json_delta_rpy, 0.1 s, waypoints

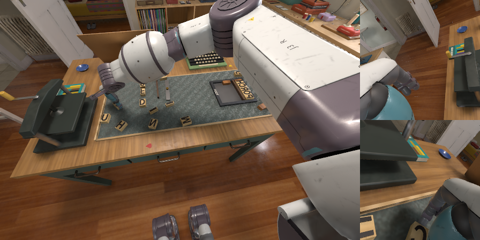R 748 237 38, 0 0 -100, 83 56 0, 29, tips 21 24 153, 22 91 155, 8 54 93. L 370 563 395, 0 0 -100, -88 -48 0, 119, tips 22 14 152, 30 -130 154, 6 -130 154. Base. Camera 220 -16 562, 53 -12 -84, -23 -97 0

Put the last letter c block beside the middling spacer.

{"right": {"position": {"x": -1.0, "y": 0.4, "z": 1.0}, "rotation": {"roll": -0.4, "pitch": -0.1, "yaw": -0.5}, "grip": 0.12, "thumb": {"thumb_x": 0.0, "thumb_y": 4.0, "thumb_z": -1.0}, "index": {"index_x": 0.4, "index_y": -4.6, "index_z": -0.2}, "middle": {"middle_x": 0.0, "middle_y": 0.0, "middle_z": -1.0}}, "left": {"rotation": {"roll": 0.1, "pitch": 0.1, "yaw": 0.0}}, "base": {"forward": -0.1, "left": 0.0, "turn_left": 0.0}}
